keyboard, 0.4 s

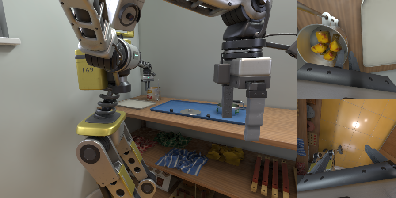R 171 120 327, 0 100 0, -10 0 -100, 110. L -16 232 1541, 0 100 0, -86 0 -50, 15. Base. Camera 332, -1 20 98, 100 4 0

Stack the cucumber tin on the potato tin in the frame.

L> d1 r13
